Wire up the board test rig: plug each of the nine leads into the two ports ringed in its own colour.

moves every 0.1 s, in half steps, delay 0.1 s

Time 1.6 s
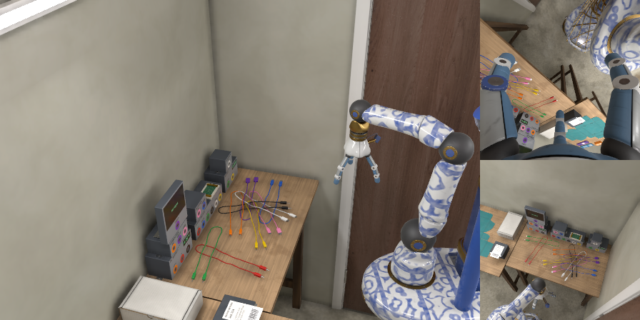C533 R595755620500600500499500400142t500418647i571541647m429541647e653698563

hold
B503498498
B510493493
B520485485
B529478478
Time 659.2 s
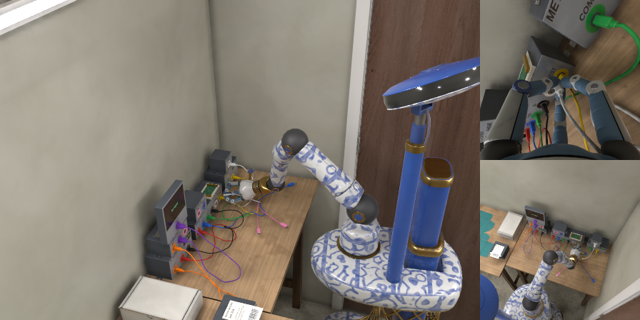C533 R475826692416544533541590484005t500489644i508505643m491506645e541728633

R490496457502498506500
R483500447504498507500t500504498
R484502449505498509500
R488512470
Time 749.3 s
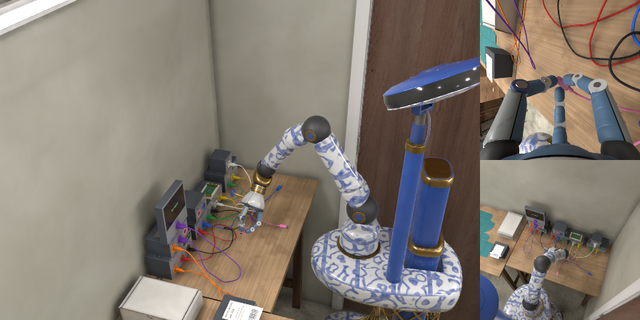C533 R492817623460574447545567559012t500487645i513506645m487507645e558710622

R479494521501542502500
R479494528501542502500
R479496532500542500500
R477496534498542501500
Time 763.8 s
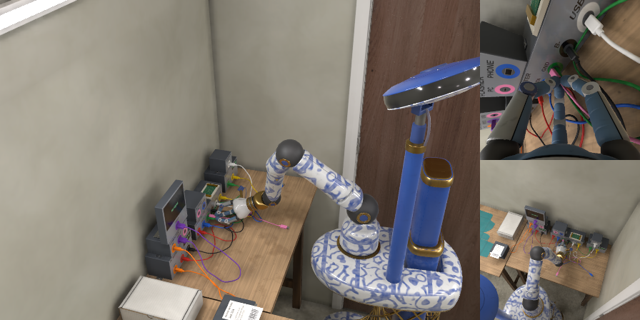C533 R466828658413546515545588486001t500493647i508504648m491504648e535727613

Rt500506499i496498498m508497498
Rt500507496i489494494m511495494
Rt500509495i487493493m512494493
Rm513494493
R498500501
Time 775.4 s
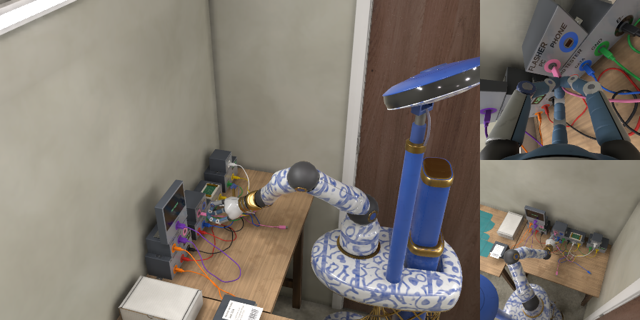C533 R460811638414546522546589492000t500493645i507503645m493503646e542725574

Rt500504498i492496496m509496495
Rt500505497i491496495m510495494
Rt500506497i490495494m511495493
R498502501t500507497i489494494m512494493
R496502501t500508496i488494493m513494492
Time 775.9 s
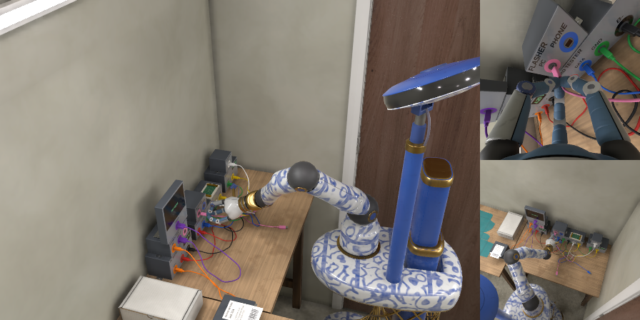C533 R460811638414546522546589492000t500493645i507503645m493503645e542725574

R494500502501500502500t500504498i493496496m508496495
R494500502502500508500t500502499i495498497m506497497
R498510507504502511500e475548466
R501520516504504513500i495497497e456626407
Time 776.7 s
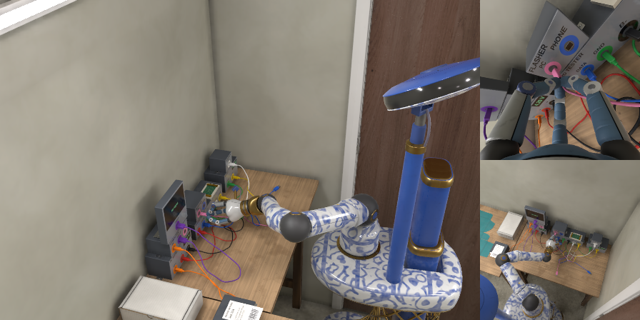C533 R459812639410536523536593496000t500494644i507504645m493504646e535757552

R493500498t500503499i493496496m508496496
Rt500504498i492495495m509495495
Ri491495495m510495494
Rt500505497i490494494m511494493
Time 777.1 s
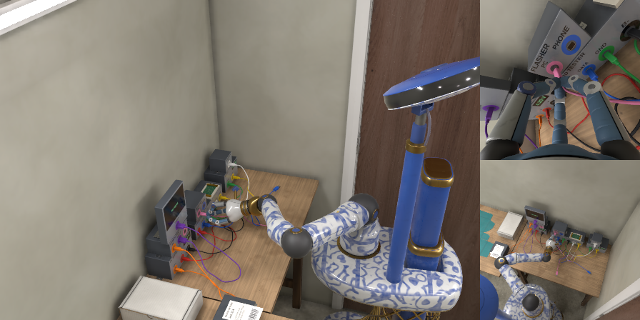C533 R459811638409535523535593496000t500494644i507504645m494504646e535770547

Rt500506497i489494494m512493493
R492500502i488493493m513493492
R490500503t500507496i487493492m514492491
R487500504t500508495i486492491m515491490
R486498502t500509495i485491490
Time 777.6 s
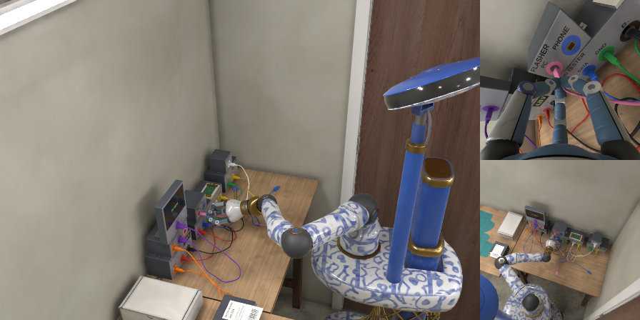C533 R459811639409535523535594496000t500495644i507504645m494504645e535770547

R486498502i484491490m516490489
Rt500510494i484490489m517489488
Rt500511494i483489488m518489487
Rt500511493i482489487m519488486
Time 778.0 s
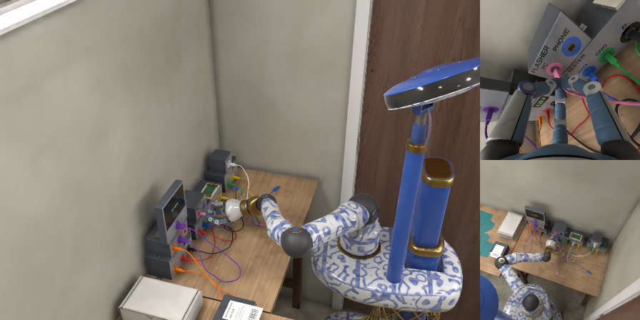C533 R458811639409535524535593496000t500495644i506504645m494504645e535770547

Rt500512492i481488486m520488485
Rt500513492i480488485m521487484
R485500499i479487485
Rt500514491i478487484m522486483
R482500497499498503500t500515491i478486483m523486482
R479502500t500516490i477486482m524485481
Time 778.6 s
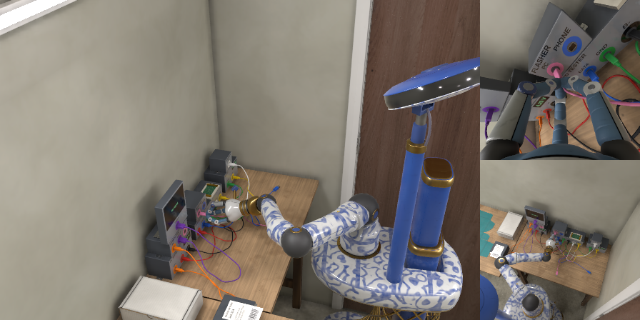C533 R458811639409535524535594496000t500495644i506504644m494504645e535770547

R477502501i476485481m525485480
R478502503t500517489i475485480m526484479
R480500504t500518488i475484479m526484477
R478502505t500518487i474484478m527483476
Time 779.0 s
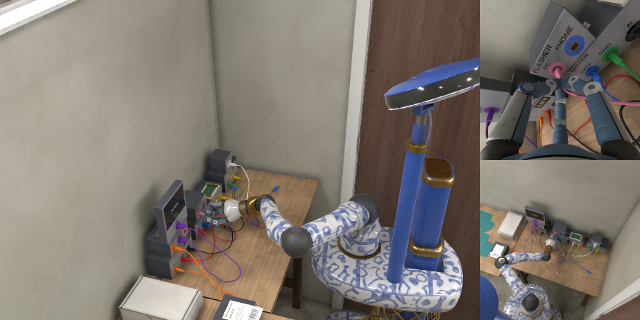C533 R457811638409535523535594496000t500496644i505504644m495504645e535770548

Rt500519487i474483478m528483476
Rt500520486i473483477m529482474
Ri472482476
Rt500521485i472482475m530482472
hold
R484502503t500515489i478486482m523485480
R488502502t500499498i495495495m506495494
R492502501t500487502i509503502m492504501
Rt500485503i512505503m489506502
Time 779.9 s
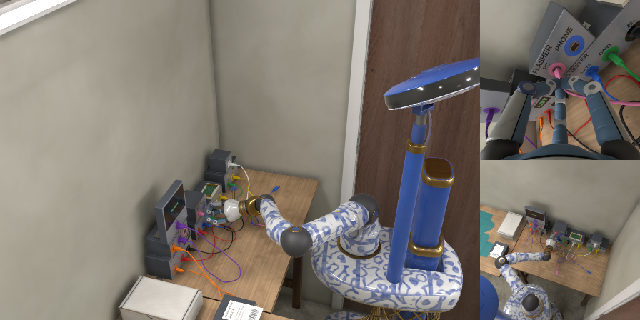C533 R457811638409535523535594496000t500495643i505504643m494504644e535769548

R498500501t500485504i514507505m487508503
R500498500t500494502i514506506m492505502
R506486498t500499501m498502501e505496496
R513472496t500502500i501500500m501500500e510484493
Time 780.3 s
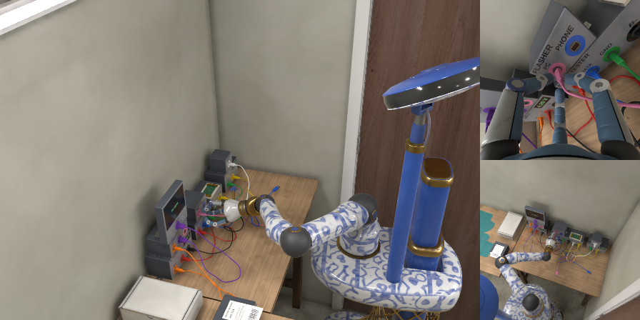C533 R457811638409534523534594496024t500479647i517510647m483510646e535769548

R517462495i497499499e513476489
R517460495m501499500
R523458493
R527458493500502500500t500499500m499500500
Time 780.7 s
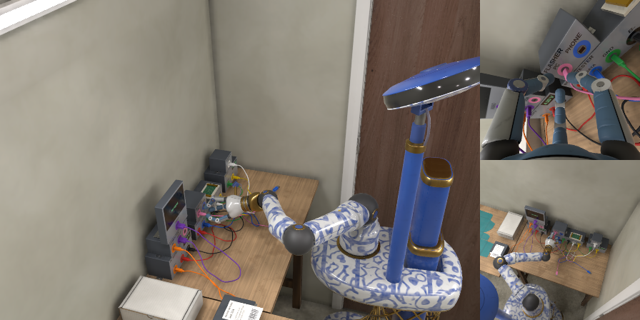C533 R460804637409534523534594496024t500481647i518510647m483510647e537765546

R535462504499512496500m499500500
R541468518494524494500e538462480
R545472528491532492500
R545474530493534492500
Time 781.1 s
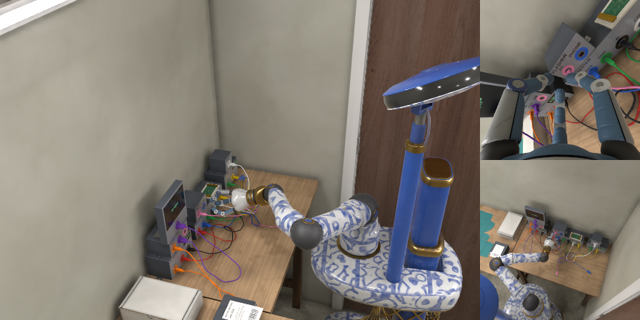C533 R467796638412537530536593491024t500480647i517510647m483510647e543757542

R545474530493534492500
R545474528493534492500
R543474530493534492500
R545474530491534490500e546430513
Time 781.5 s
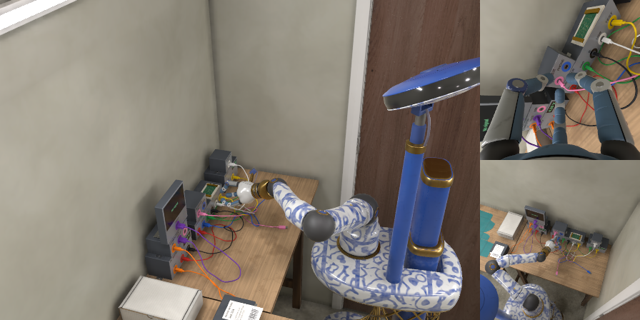C533 R477791645423544547537590477024t500480647i517510647m483510647e552746540

R545474530491534490500e552416525
R543474528493534492500e560400544
R538478526493530492500e565392565
R532482521494524494500e573378598
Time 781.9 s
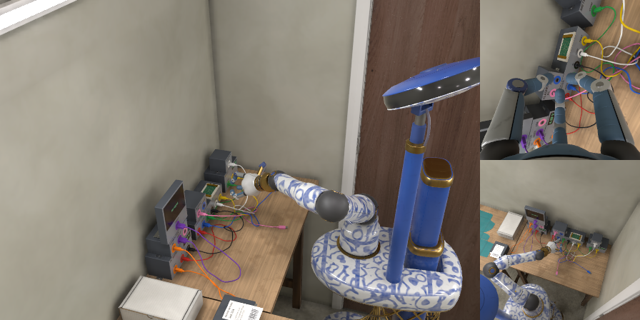C533 R487786651439551560535586463024t500480647i517510647m483510647e563729545

R525482519496520495500e586364653
R519486513497516497500e572394649
R509492508499508498500e537452585
Re507490523
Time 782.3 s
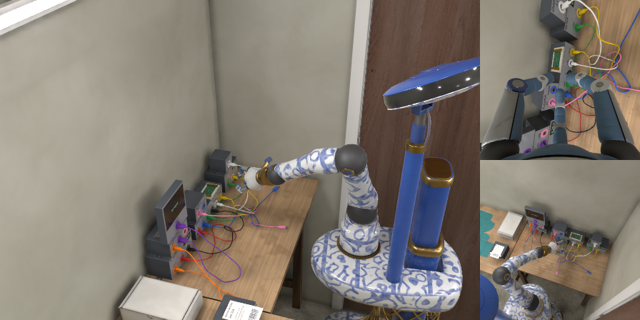C533 R493783655450555566532583455024t500480647i517510647m483510647e579705570

hold
hold
Re504494513
Re512484538
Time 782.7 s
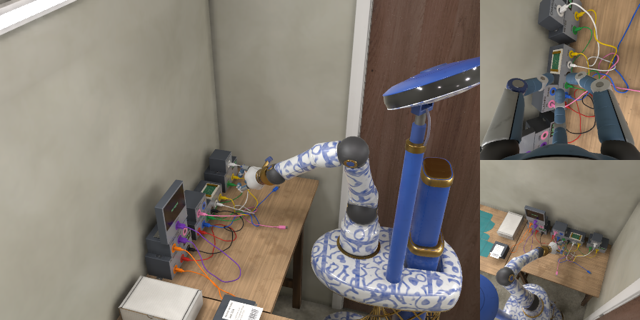C533 R493783655451556567532583455024t500480647i517510647m483510647e580704573

Re516480558
Re518480564
R500498500499496498500t500498500i502501500m498501500e523482572
R501498502497490497500e532482586
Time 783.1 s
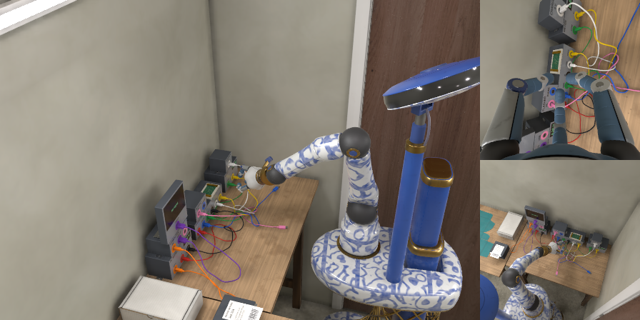C533 R493783655451556567533583455024t500480647i517510647m483510647e583700584

R501498502492482494500t500498500
R503500501488472489500m499501500e563494660
R503502501485462486500
R503500501484454484500
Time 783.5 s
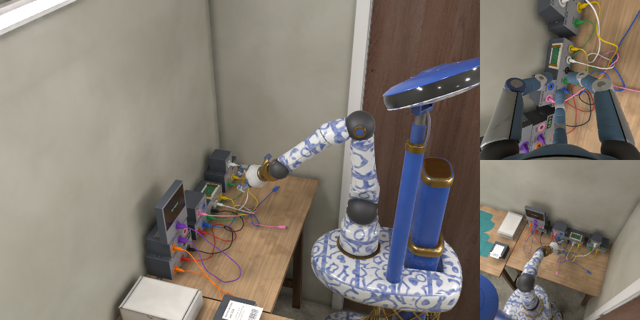C533 R493783655446561558542579456028t500478647i519511647m481511647e592697608

R501498497486448481500
R503500497487446479500e557564652
R503502497488444476500
R503506495492442475500
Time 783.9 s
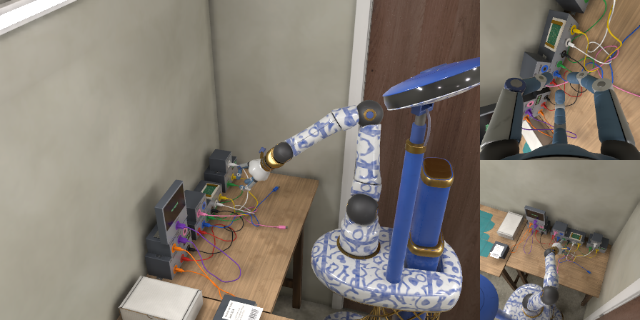C533 R493783654439573531565568466029t500478647i519511647m481511647e606705638

R501506491495442477500
R501506491497442478500
R504506492500442479500
R504506492502442480500
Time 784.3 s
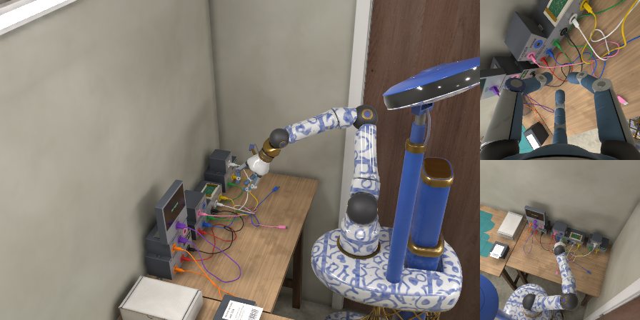C533 R494785652446584503584554494029t500478647i519511647m481511647e607724663

R503506491503440482500
R503508491503442484500
R504510492507440487500
R506510494507440489500
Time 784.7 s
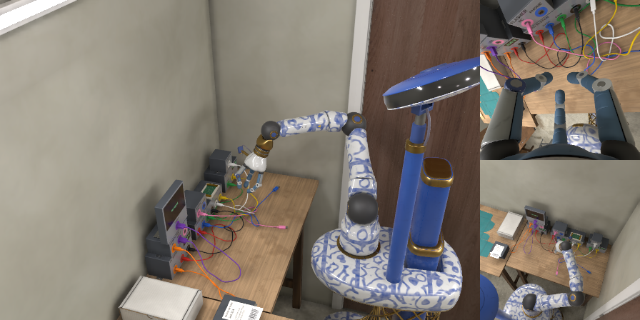C533 R495787649460590484585543531029t500478647i519511647m481511647e600736672

R508510493506442492500
R508512493506442494500
R508512493505440496500
R511514494503438497500
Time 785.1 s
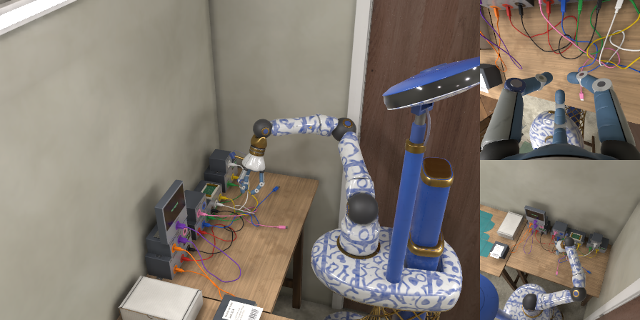C533 R497789648475593475567536566029t500478647i519511647m481511647e592743676

R511516496504440499500
R513516496502440499500
R513516494498440501500e475510500
R513518496496440499500e480502496
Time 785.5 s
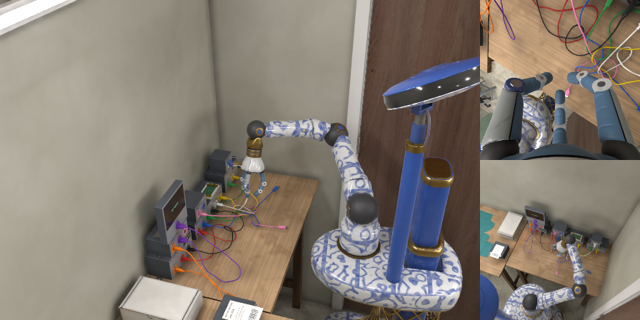C533 R500793646489594469533533588029t500478647i519511647m481511647e585750679

R516518497496440499500e479496494
R516518497494440500500e477502495
R516518497492440501500e475498493
R518520496491440499500e474492490
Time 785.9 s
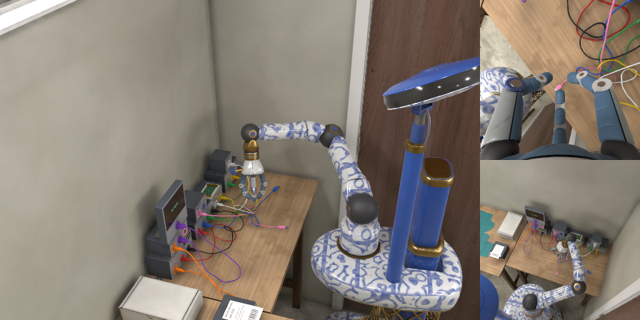C533 R504796645504593463493537593029t500478647i519511647m481511647e581750678

R516520499491442497500e467496489
R518520498490442495500e465498488
R519522500489442493500e462496485
R521522500489442493500e463492482
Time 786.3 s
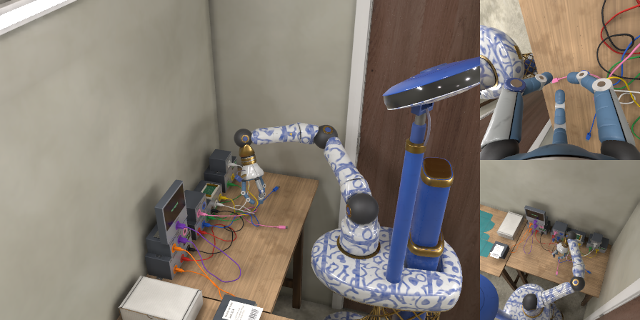C533 R508801645522590462456544578029t500478647i519511647m481511647e575749676

R521524502491440490500e462488479
R523526501492440488500e461488477
R526528502492440488500e461488477
R528530504494442487500e467500483
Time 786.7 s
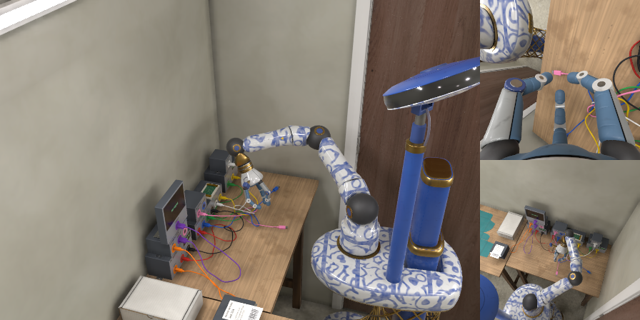C533 R513806645543585469431553550029t500478647i519511647m481511647e567748672

R530534503496444487500e469498482
R528536502498452488500e474498485
R525538500499460490500e482502491
R523540501498476494500
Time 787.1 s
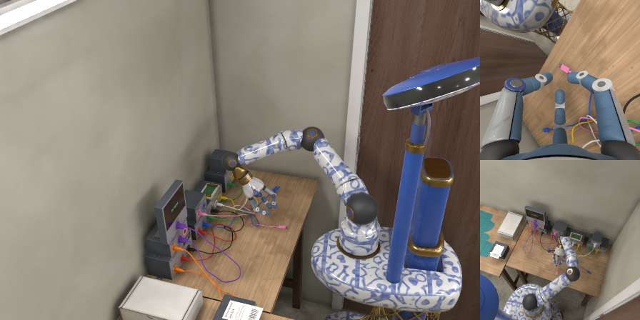C533 R520812646559579486423561519029t500478647i519511647m481511647e561747668

R520540502499488498500
R513530502
R506520500
R502510499
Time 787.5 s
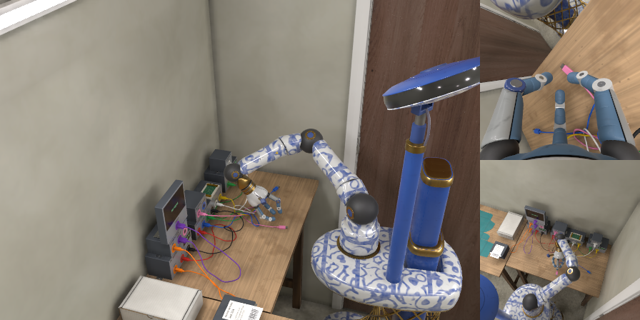C533 R524820647563578493423563509029t500478647i519511647m481511647e560750669

R502504499
hold
hold
R512516498499500498500t500501500m501499500e499492496
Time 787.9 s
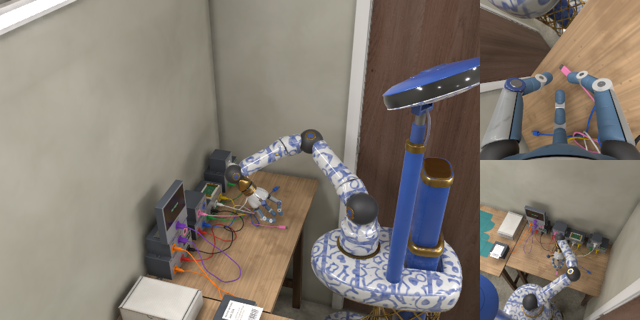C533 R524822646563578493423563509029t500478647i519511647m481511647e561750670

R524534497499502496500e501488496
R530542497498502494500e503498501
R529538497
R520532498499500498500
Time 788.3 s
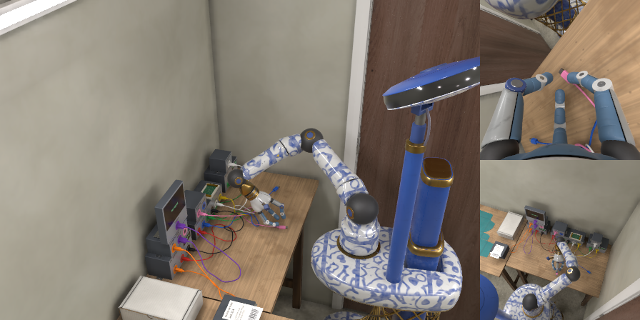C533 R528827646565576492425565509027t500479647i519511647m481511647e561749670

R512524498
R504518499
R501514502
hold
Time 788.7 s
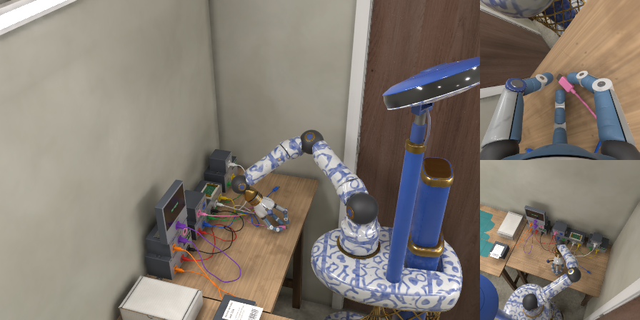C533 R531833645565575492425566509027t500479647i519511647m482510647e561752671

R500502500
Rm499501500
hold
Rt500503500i497500500m502500500
Rt500503499i497499499m503499499
Rt500505498i494497498m507497498
Rt500505498i494497498m507497498
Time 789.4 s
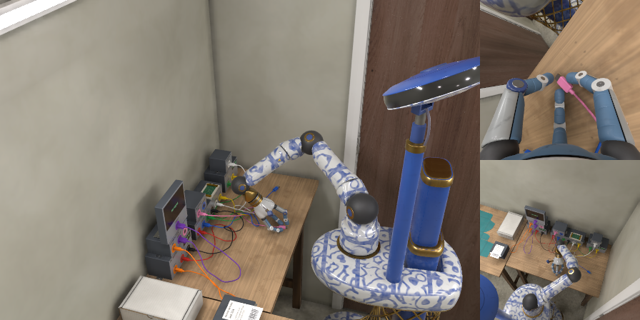C533 R531834645565575492425566509023t500481647i517509646m483509646e561753671

hold
hold
Ri496499498
R500500500t500497502i501502501m498502501
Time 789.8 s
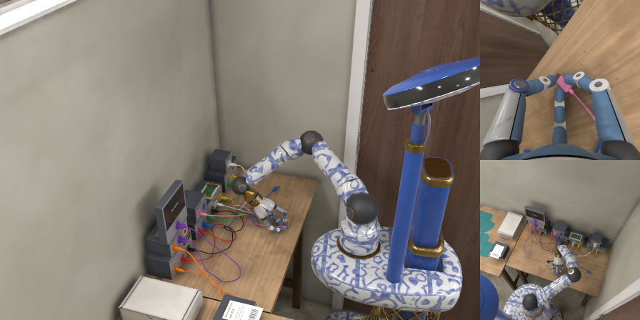C533 R531834645565575492425566509015t500485645i515507645m486507645e561753671

R500502500t500499502i502502501
Rt500502501
R500502500t500501499i497499499m503499499
Rt500503498i494498498m506497498
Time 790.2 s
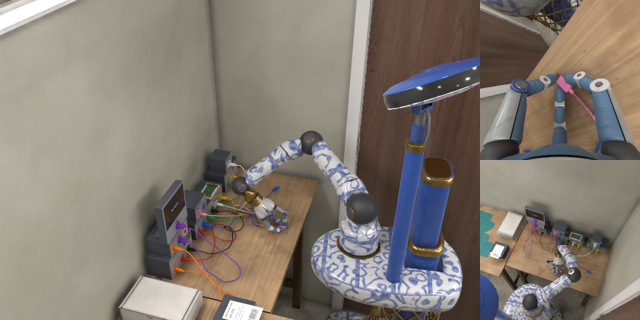C533 R531834645565575492425566509017t500485646i516508646m485508646e561753671

hold
Rt500502499i494498498m506497498
Rm506498498
hold
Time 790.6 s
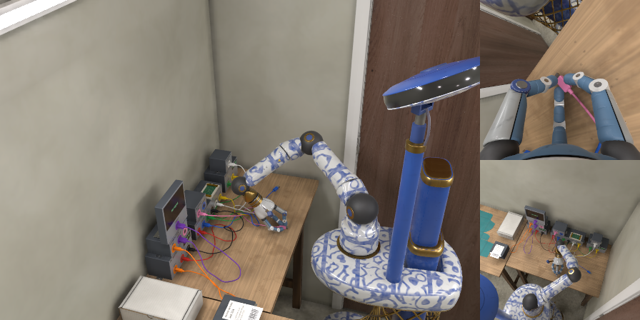C533 R531834646565575492425566509013t500487645i514507646m486506646e561753671

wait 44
R500500500
hold
hold
hold
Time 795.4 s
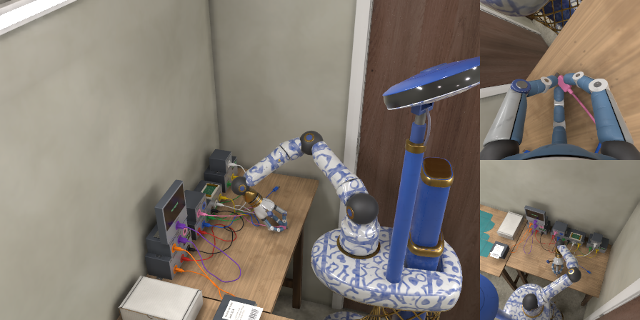C533 R531834646565575492425566509013t500488644i515507646m486506646e561753671

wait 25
R500496500
R500492500
R500486500
R498482501
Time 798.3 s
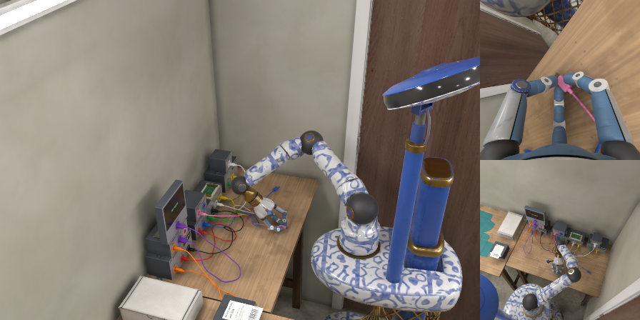C533 R531833645565575492425566509013t500488644i515507646m486506646e561753671

R496478499
R494474500
R496476499
R498482501
